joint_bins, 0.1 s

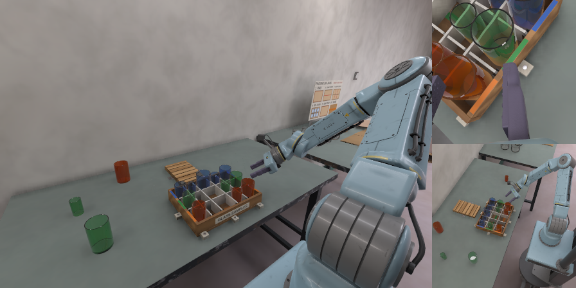R joints 85 54 53 120 28 31 47, 468 -207 119, 58 58 -57, 71 -71 0, 58. Torso joints 519. Base. Camera -4 315 476, 76 -54 -35, -58 -82 1

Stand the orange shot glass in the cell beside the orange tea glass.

118 123 115 113 119 140 135 163 128 128 128 128
